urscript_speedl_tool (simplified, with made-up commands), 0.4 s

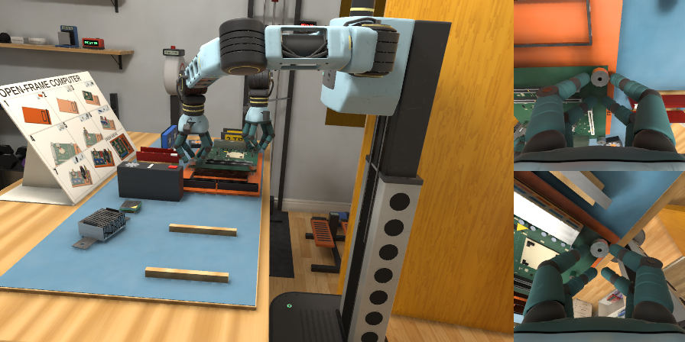R 26 340 1156, 5 100 -7, 83 0 56, 25, tips 18 -20 130, 19 21 131, -19 10 128, -19 -11 128. L -165 340 1001, 0 100 8, -100 0 7, 26, tips 18 21 131, 19 -21 131, -19 -11 128, -19 11 128. Base. Camera 396, 2 35 94, 100 -6 0

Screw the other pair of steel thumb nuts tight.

right: speedl(in_tool([0.003, 0.015, 0.001, -0.06, 0.00, -0.72]), a=5)
right: rq_move(197)
right: set_thumb([0.000, -0.002, 0.001])
right: set_index([0.000, 0.000, 0.000])
right: set_middle([0.000, 0.014, 0.004])
right: set_ring([0.000, -0.013, 0.004])
left: speedl(in_tool([0.003, 0.013, 0.001, -0.06, 0.00, -0.71]), a=5)
left: rq_move(194)
left: set_thumb([0.000, 0.000, 0.001])
left: set_index([0.000, -0.002, 0.000])
left: set_middle([0.000, -0.017, 0.006])
left: set_ring([0.000, 0.015, 0.003])
set_base([0.000, 0.000, 0.000])
